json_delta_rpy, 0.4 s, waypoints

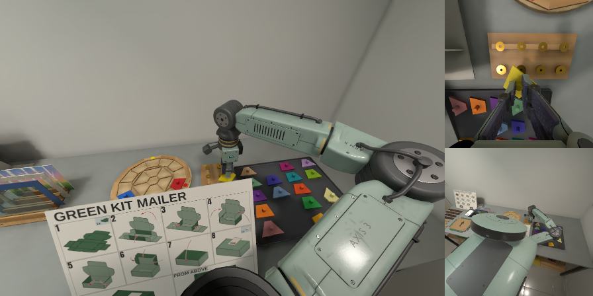R 643 40 895, 0 0 -100, 96 28 0, 10. Base. Camera 241 10 1353, 76 10 -64, 12 -99 0

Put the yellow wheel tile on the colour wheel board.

{"arm": {"position": {"x": 33.9, "y": 142.9, "z": -2.3}, "rotation": {"roll": 0.3, "pitch": 0.1, "yaw": -24.3}, "grip": 0.00}, "base": {"forward": -0.1, "left": 0.1, "turn_left": 0.0}}
